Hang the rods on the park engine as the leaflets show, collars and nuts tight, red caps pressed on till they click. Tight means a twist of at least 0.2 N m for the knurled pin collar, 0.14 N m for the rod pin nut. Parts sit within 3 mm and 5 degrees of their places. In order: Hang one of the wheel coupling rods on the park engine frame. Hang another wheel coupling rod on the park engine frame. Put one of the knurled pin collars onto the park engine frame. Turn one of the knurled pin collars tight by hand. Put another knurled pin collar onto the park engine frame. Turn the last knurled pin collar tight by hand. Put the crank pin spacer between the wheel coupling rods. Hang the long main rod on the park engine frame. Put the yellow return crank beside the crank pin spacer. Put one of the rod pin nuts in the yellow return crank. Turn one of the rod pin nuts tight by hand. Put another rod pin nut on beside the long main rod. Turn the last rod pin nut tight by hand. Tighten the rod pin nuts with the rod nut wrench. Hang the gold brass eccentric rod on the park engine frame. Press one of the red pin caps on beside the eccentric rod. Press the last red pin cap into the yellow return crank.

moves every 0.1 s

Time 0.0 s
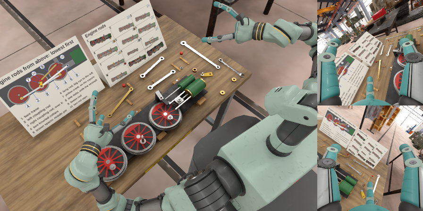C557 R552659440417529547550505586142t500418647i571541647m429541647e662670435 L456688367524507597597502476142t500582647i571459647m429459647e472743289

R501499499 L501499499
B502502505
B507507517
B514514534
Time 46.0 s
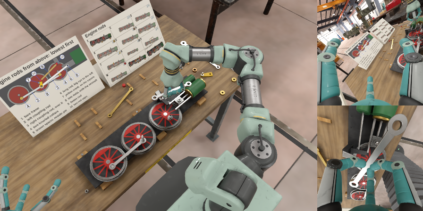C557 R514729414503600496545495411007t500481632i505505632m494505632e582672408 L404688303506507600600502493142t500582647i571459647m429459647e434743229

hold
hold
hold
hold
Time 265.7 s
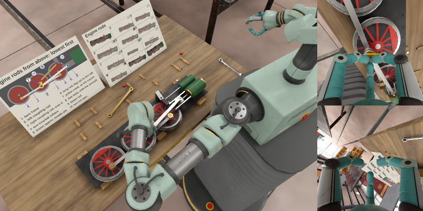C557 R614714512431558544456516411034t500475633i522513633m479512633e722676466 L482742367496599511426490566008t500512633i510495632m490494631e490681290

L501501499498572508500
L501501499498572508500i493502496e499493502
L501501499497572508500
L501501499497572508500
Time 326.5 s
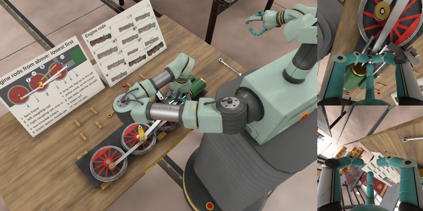C557 R614714513431558544456516411034t500475633i522513633m479512633e722676465 L524745418500600500404500473010t500513633i511494634m489493634e471696372

Lt500496497i494503495m506504495
Lt500494497i493504494m508505494
Lt500495497
Li494503496
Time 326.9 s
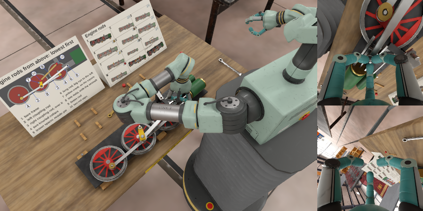C557 R614714513431558544456516411034t500475633i522513633m479512633e722676465 L524745418500600500405500469008t500512632i510494632m489493632e471696372

L500499499500506500500i493504495m508506494
L500499499500517500500t500495496
L500499499500534500500
L500499499501552500500
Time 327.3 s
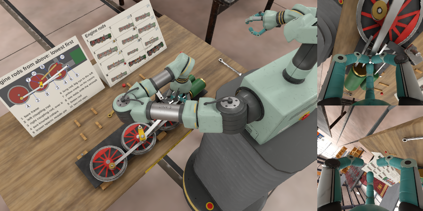C557 R614714513431558544456516411034t500475633i522513633m479512633e722676465 L524745418500600500401500484008t500512632i510495632m490493632e471695373

L500499498501566500500
L500499498500573500500
L500499499500575500500
L500499499500576500500
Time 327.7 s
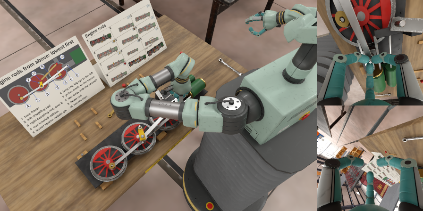C557 R614714513431558544456516411034t500475633i522513633m479512633e722676465 L524745418500600500418500557008t500512632i510495632m490494632e470688373

L500499499500576500500
L500499499500576500500
L500499499500576500500i492502495m507506494
L500499499500576500500
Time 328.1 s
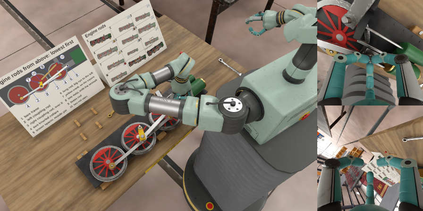C557 R614714513431558544456516411034t500475633i522513633m479512633e722676465 L524745418500600499479501598008t500512632i511495632m490494632e469681374

L500499499500576500500
L501499498500576500500
L501499498500576500500
L501499498500576499500e501478504
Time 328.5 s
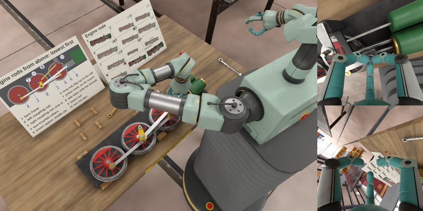C557 R614714513431558544456516411034t500475633i522513633m479512633e722676465 L524745418499600500569501573008t500512632i510494632m490494632e469675376

L501499498500570499500
L500500498500558500500
L500500498500547500500
L500500498500541500500t500494497i493508494
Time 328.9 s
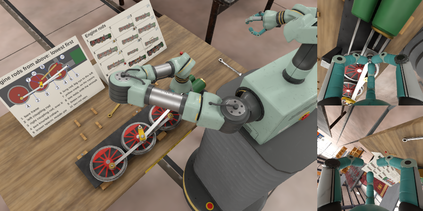C557 R615714513431557544456516411034t500475633i522513633m479512633e722676465 L524745418500600500599500511010t500512631i509490632m488496632e470669377

L500500498500538500500
L500500499500537500500t500495498i495510495m510501494
L500500499500530500500
L500500499500519500500i495510494
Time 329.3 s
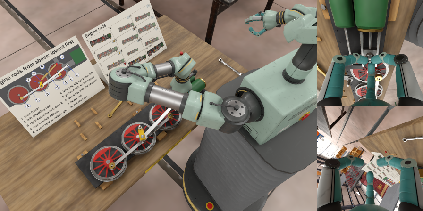C557 R614714513431557544456516411034t500475633i522513633m479512633e722676465 L524745418500600500595500470009t500511631i510491632m488497632e470666378

L500500499500509500500
Li494510494m511500494
hold
hold
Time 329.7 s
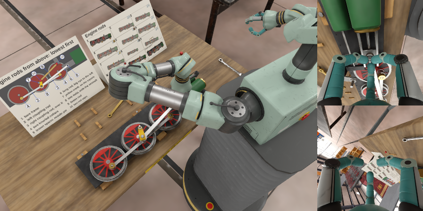C557 R614714513431558544456516411034t500475633i522513633m479512633e722676465 L524745418500600500593500462008t500512632i510492632m489496632e470665378

L500499499
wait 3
L500499499
Li494509494m510501494
hold
hold
Li493507495m508502495
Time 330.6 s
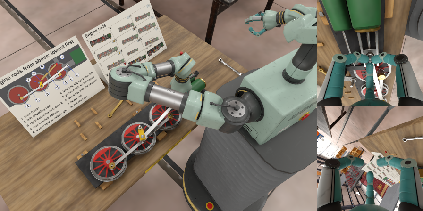C557 R614714513431558544456516411034t500475633i522513633m479512633e722676465 L524745418500600500593500463008t500512632i511495632m490494632e470665378

Lt500498499i497503498m504501498
L501501499t500501500i500499500m499500500
Lt500502500i501499500m498499500
Lt500503500i503498500m497499500
Lt500504500i504498500m496498500
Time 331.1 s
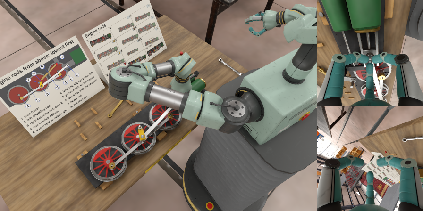C557 R614714513431558544456516411034t500475633i522513633m479512633e722676465 L524745418500600500593500463011t500514632i512494632m489493632e470665378

hold
Lt500502500
hold
Lt500501500i500499500
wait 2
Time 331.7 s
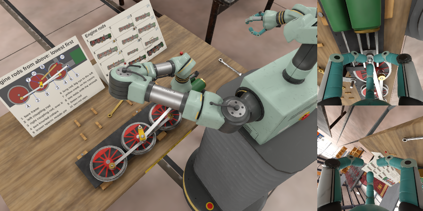C557 R614714513431558544456516411034t500475633i522513633m479512633e722676465 L524745418499600500593500463018t500517632i515492632m486492632e470665378

L499491498m499500501
L499483499
L497473504501498500500
L495466508501495500500
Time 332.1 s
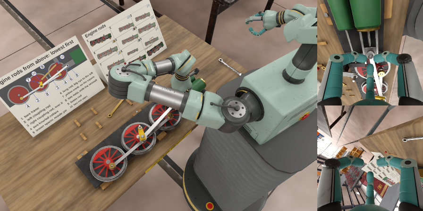C557 R614714513431558544456516411034t500475633i522513633m479512633e722676465 L524741418499600500593501463018t500517632i515491632m485492633e470663377

L495460508503489499500
L497457504504485498500
L501464496504485498500
L505474489503488499500
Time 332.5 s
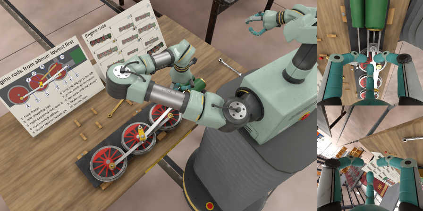C557 R614714513431557544456516411034t500475633i522513633m479512633e722676465 L523727420501600504598500478019t500517632i515491632m485492633e470656373

L505486488
L503494492501496500500
hold
hold
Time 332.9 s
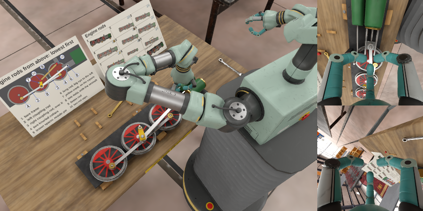C557 R614714513431558544456516411034t500475633i522513633m479512633e722676465 L524725418501600505599500483019t500517632i515491632m485492633e470655371

L500499499
hold
B501496496
B502485484
B504470468
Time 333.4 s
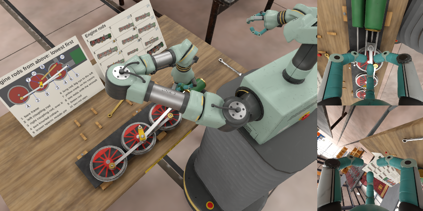C557 R618714513432558546455517412034t500475633i522513633m479512633e726676465 L525726420501600506598500481019t500517632i515491632m485492633e472655375

B506457455
B507451448
B507452449
B506460458
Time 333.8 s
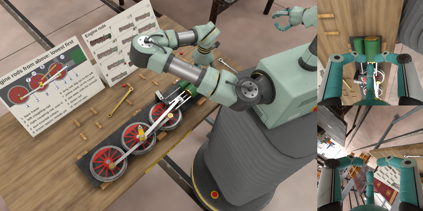C557 R651715523438558554444516419034t500475633i522513633m479512633e753676459 L548725443501600505595500469019t500517632i515491632m485492633e490655407

B504474472
B501490488
hold
hold
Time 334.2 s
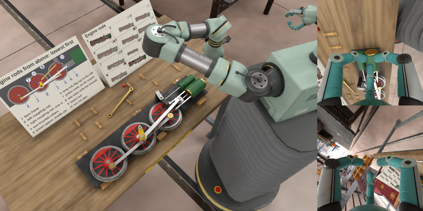C557 R668714525442557558439516422034t500475633i522513633m479512633e763676457 L559725451502600505593500462019t500517632i515491632m485492633e496655415

hold
hold
hold
hold
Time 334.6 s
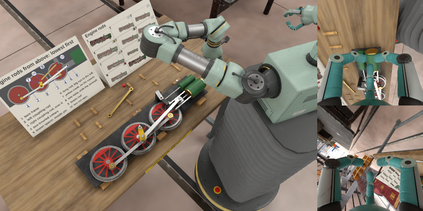C557 R667714525442558558439516423034t500475633i522513633m479512633e763676456 L559725452502600505593500462019t500517632i515491632m485492633e496655417

hold
hold
hold
hold
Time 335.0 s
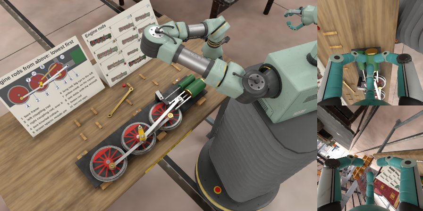C557 R667714525442558558439516423034t500475633i522513633m479512633e763676456 L559725451502600505593500462019t500517632i515491632m485492633e496655417

hold
L501499499
L502500500500499500500t500505501i505497501m496497500
L507502504502494498500t500510501i509495501m492495500
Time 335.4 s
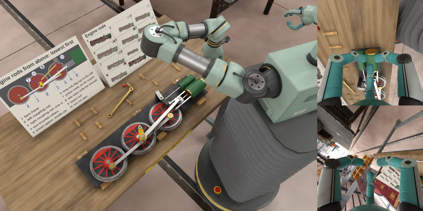C557 R667714525442558558439516423034t500475633i522513633m479512633e763676456 L559725452502600505593500463020t500518632i515491632m484491633e496655417

L515506510504487495500t500509500
L526512519506478491500
L536518526507471487500
L542522531506465486500
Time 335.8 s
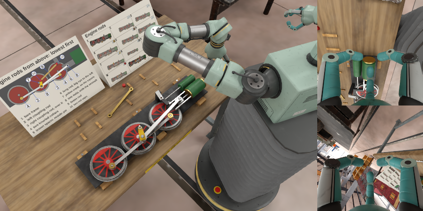C557 R667714525442558558439516423034t500475633i522513633m479512633e763676456 L566729457508599511598494482037t500527632i523486633m477487633e498660423

L546525533503462487500
L548527534498461491500
L549529535494462496500
L548532535489462502500
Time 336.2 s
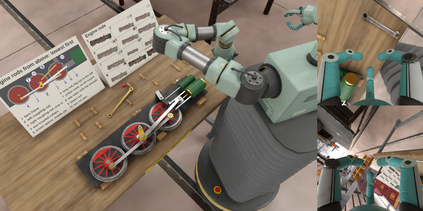C557 R667714525442558558439516423034t500475633i522513633m479512633e763676456 L582738469513598515596484524038t500527632i523486633m477487633e508672439

L546535533486463506500
L543539530485466509500
L537540526487471510500
L526537518491479508500
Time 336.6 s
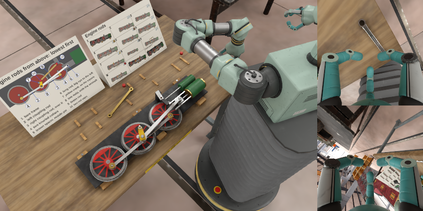C557 R668714525442558558439516423034t500475633i522513633m479512633e763676456 L596750480501600501579498561038t500527632i523486633m477487633e529681457

L515531510495487505500
L506519503
L502509500
hold
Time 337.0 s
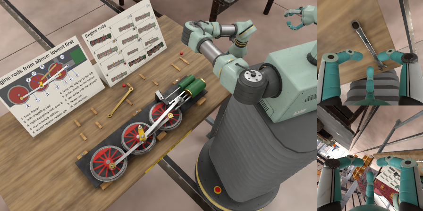C557 R667714525442558558439516423034t500475633i522513633m479512633e763676456 L600758482496600496572505569038t500527632i523486633m477487633e537686461

L500500499
hold
hold
L500504500
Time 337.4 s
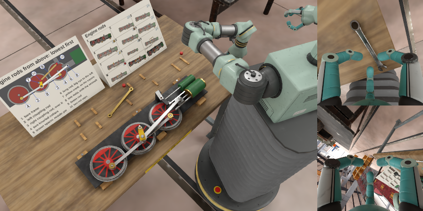C557 R667714525442557558439516423034t500475633i522513633m479512633e763676456 L600759482496600497572505569038t500527632i523486633m477487633e537686461

L500512500
L500520501
L500523501
L500519501
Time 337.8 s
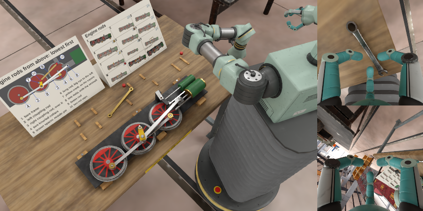C557 R667714525442558558439516423034t500475633i522513633m479512633e763676456 L600763483496600497572505569038t500527632i523486633m477487633e538690461

hold
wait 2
L499500498
hold
Lt500494501i495503500m505503500
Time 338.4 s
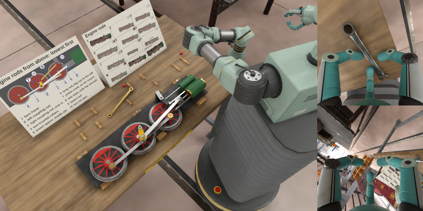C557 R667714525442557558439516423034t500475633i522513633m479512633e763676456 L600767483497600497572505569038t500527632i523486633m477487633e538692460

hold
L499501498
Lt500497500i495503499m505503499
Li495503499m505503499
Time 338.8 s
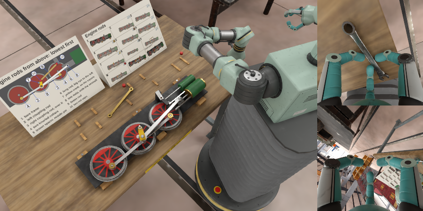C557 R668714525442557558439516423034t500475633i522513633m479512633e763676456 L600767483497600497572504569026t500521632i518489633m482490633e538692460

Lt500498501i495503500m505503500
Lt500498501i496502500m504502500
Lt500497501i496502500m504502500
Lt500502501i496503500m504503500
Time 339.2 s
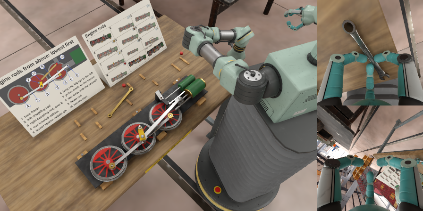C557 R668714525442557558439516423034t500475633i522513633m479512633e763676456 L600767483497600497572504569017t500518632i513492633m487492633e538692460

Li496503500m504503500
L499501499i496503500m504503500
Li495503500m504503500
Lm504503500
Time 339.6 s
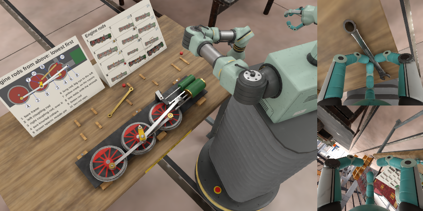C557 R667714525442557558439516423034t500475633i522513633m479512633e763676456 L600767483497600497572505569012t500520632i509494633m491494633e538692460

Li495503500m504503500
L500501499i495503500m505503500
Lt500498499i498502498m502502498
L500501499t500495498i496503496m504503496
L500501499
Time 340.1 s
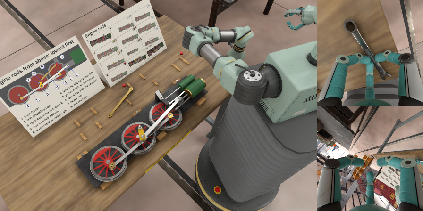C557 R667714525442558558439516423034t500475633i522513633m479512633e763676456 L600767483497600497572505569009t500520632i507496633m493495633e538692460

Li495503496m505504496
Lt500495499
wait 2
L499496499
L499493499
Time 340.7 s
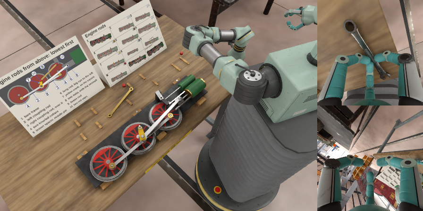C557 R667714525442557558439516423034t500475633i522513633m479512633e763676456 L600767483497600497572505569008t500519632i507495633m493495633e538691461

L499487499
L500480499
L500468498501499500500
L500458498
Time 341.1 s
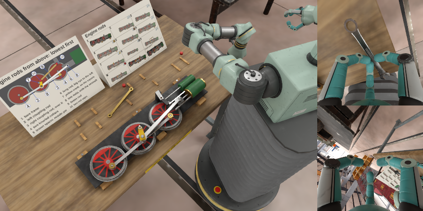C557 R667714525442558558439516423034t500475633i522513633m479512633e763676456 L600760483497600497572505570008t500519633i507496633m493495633e537688461

L500447499500496500500
L500439499500494500500
L500436499500492500500
L499438499500491500500
